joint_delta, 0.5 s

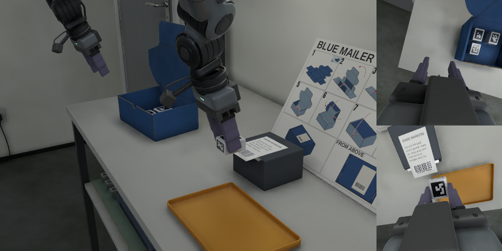R joints 28 78 -80 113 -28 -34 107, 310 -396 133, 26 -2 -97, -6 -100 0, 41. L joints 39 64 -112 128 5 -66 102, 242 245 150, 37 5 -93, 13 -99 0, 50. Torso joints 600. Base. Camera -128 -1113 511, 41 83 -38, 89 -46 -4

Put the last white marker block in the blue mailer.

R569308492518330355621490 L500501501501498500501500
